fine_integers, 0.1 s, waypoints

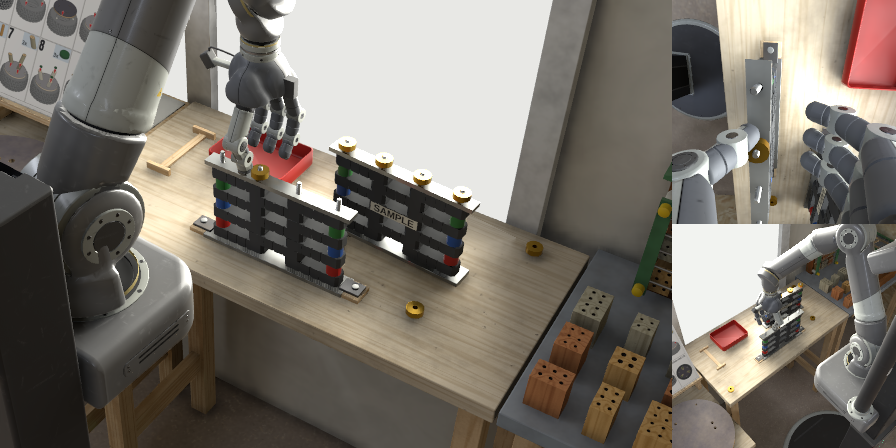R 517 91 1022, 0 0 -100, 100 7 0, 46, tips 0 -38 177, 30 30 178, 0 31 178, -30 31 178. Base. Camera -554 -716 1975, 66 40 -63, 56 -83 6
51662,9139,102219,-21453,-22927,31,4582,0,-3850,17659,3034,3024,17785,0,3062,17836,-3034,3060,17799,0,0,0

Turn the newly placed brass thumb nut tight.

55595,6115,102285,-21482,-22907,-25,3907,0,-3202,17541,3034,3020,17788,0,2997,17842,-3034,3062,17793,20,0,-3
